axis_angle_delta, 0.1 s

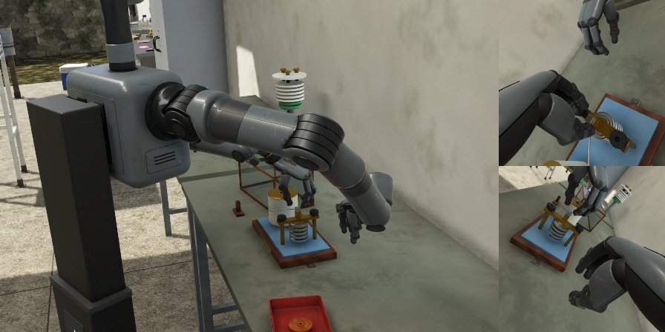R 481 -321 131, 9 14 -99, 52 84 16, 31, tips 17 23 124, 26 71 125, 6 71 124, -13 40 67. L 493 -117 162, 4 -1 -100, -58 81 -3, 25, tips 17 -25 124, 25 -66 124, 6 -66 125, -14 -61 121. Base. Camera -629 -1216 837, 61 71 -34, 74 -67 -6

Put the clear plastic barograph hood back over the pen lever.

right position: 0.0 0.0 0.0; gripper: 3.1; thumb: -0.1 0.0 0.0; index: 0.0 -0.1 0.0; middle: 0.0 0.0 0.0; ring: 0.0 0.0 0.0
left position: 1.9 2.8 1.5; rotation: 0.00 0.13 0.99 4.0; gripper: 4.5; thumb: 0.0 0.9 0.0; index: 0.1 -1.2 0.0; middle: 0.0 -1.1 0.0; ring: -0.1 -1.7 0.0
base: 0.0 0.0 0.0
